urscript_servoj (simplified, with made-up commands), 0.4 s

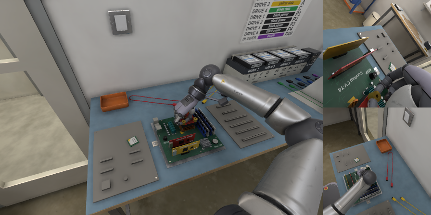R joints 144 81 42 97 133 85 105, 405 -301 59, 0 0 -100, 4 100 0, 3, tips 14 27 90, 15 50 92, 6 37 56, -9 34 50. Torso joints 653. Base. Head -30 42. Camera 123 -44 477, 64 -37 -67, -50 -87 0
servoj([2.5186, 1.4182, 0.7305, 1.6901, 2.3240, 1.4862, 1.8372])
rq_move(244)
set_thumb([0.014, 0.027, 0.090])
set_index([0.015, 0.050, 0.092])
set_middle([0.006, 0.037, 0.056])
set_ring([-0.009, 0.034, 0.050])
set_torso([0.653])
set_base([0.000, 0.000, 0.0000])
set_head([-0.5248, 0.7324])

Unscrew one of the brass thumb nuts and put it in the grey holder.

servoj([2.2927, 1.0461, 0.7701, 1.4789, 2.4057, 1.8906, 0.8888])
rq_move(255)
set_thumb([0.015, 0.035, 0.087])
set_index([0.017, 0.041, 0.086])
set_middle([0.006, 0.037, 0.053])
set_ring([-0.009, 0.035, 0.048])
set_base([0.000, 0.000, -0.0004])
set_head([-0.5269, 0.7324])
